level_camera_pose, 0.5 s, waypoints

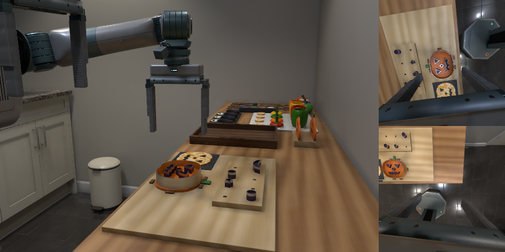R -231 48 542, 0 100 0, -40 0 -92, 128. L -31 192 825, 0 100 0, -97 0 25, 128. Base. Camera 352, 0 22 98, 100 1 0
R442512386500600500460500408128 L492548456500600500403500525128 B500500500

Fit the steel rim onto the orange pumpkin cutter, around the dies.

R442512385 L492545456500600501403500525128 B499500500
